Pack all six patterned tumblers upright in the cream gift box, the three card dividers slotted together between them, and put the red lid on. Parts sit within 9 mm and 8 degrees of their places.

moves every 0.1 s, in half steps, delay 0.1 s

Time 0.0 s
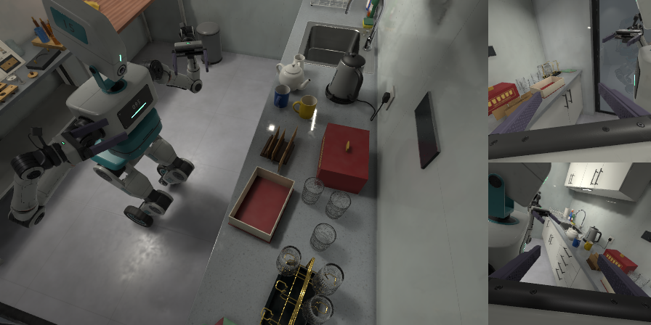C555 R391666405567518572574480436128e306717349 L440682506517515403402499483128e424747568

hold
R500496500 L500496500
R500488500e500488500 L500488500e500488500
R500476500e500476500 L500476500e499476498
R500466500e500464500 L500466500e499466498
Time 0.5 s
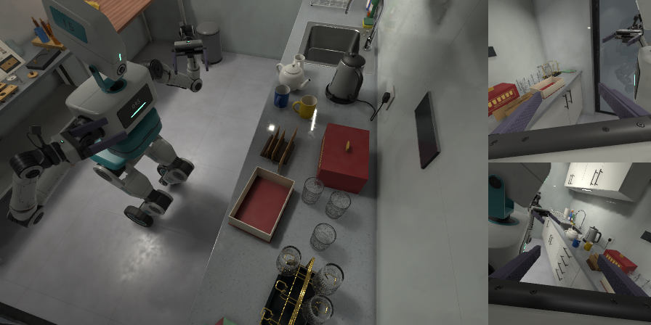C555 R391663405567518572574480436128e306714349 L440679506517515403402499483128e424744568

R500456500e501456497 L500456500e502456504
R500450500e503450496 L500448500e503450507
R500452500e501452497 L500450500e503452505
R500456500e500458500 L500458500e500458500
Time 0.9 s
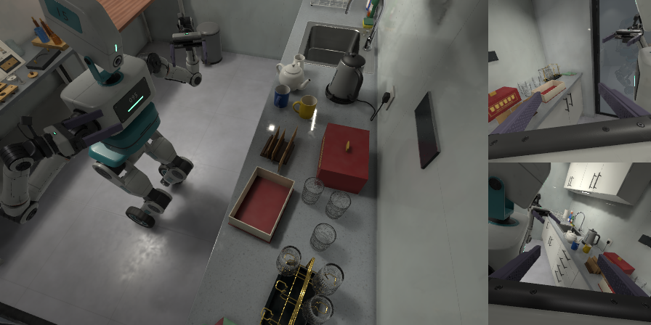C555 R391652405567518572574480436128e306703348 L440669506517515403402499483128e425734569

R500458500e500460500 L500460500e499460498
R500460500e500460500 L500460500e499460498
R500460500e498460501 L500460500e500460500
R500462500e498462501 L500462500e499462498
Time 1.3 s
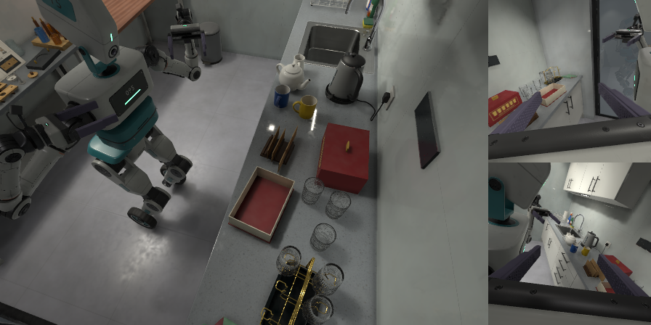C555 R391643405567518572574480436128e306694348 L440660506517515403402499483128e425725569

R500460500e500462500 L500462500e499462498
R500460500e500462500 L500460500e499460498
R500458500e500458500 L500458500e500458500
R500458500e500458500 L500456500e500458500
